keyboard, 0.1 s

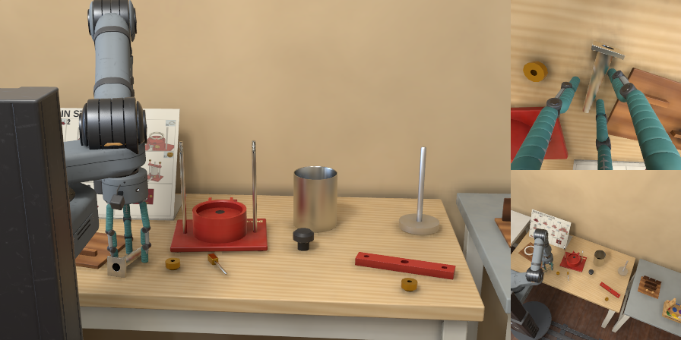R -297 701 1528, 0 100 -2, -75 -1 -66, 60. Base. Camera 723, 0 31 95, 100 1 0

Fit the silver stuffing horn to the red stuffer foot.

-
